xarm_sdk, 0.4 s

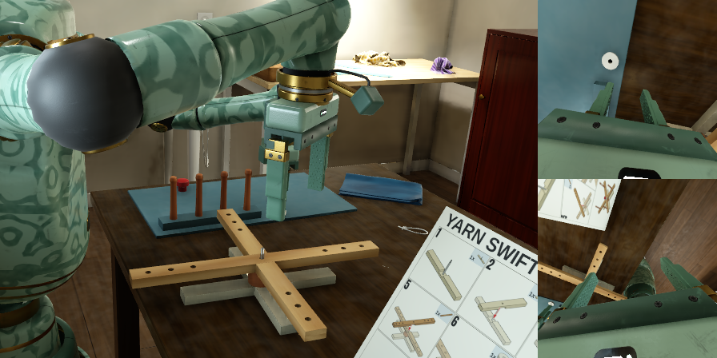R 419 -379 318, 0 0 -100, -66 -75 1, 110. L 571 214 83, 0 0 -100, 15 -99 0, 48. Base. Camera 194 -1036 585, 26 90 -34, 97 -25 5
right.set_servo_cartesian([418.8, -379.2, 317.6, 179.6, 0.0, -41.6])
right.set_gripper_position(850)
left.set_servo_cartesian([570.6, 213.6, 82.6, -179.9, 0.1, 8.4])
left.set_gripper_position(368)
base.move(0.0, 0.0, 0.0)

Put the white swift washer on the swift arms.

right.set_servo_cartesian([418.9, -379.5, 317.4, 179.6, 0.0, -41.6])
left.set_servo_cartesian([591.9, 259.0, 56.4, -179.7, -0.3, 8.5])
